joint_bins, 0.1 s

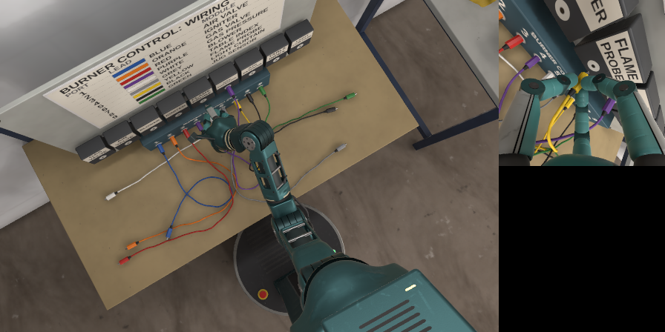R joints 8 12 110 38 -98 50, 580 10 183, 78 0 -63, 31 -87 39, 9, tips 0 -15 152, 7 4 150, -13 7 152. Torso joints 756. Base. Camera 269 62 1281, 11 -6 -99, -51 -86 0

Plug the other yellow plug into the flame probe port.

127 130 125 128 129 128 0 128 128 128 128 128 128 128 128 128 128 128 128 128
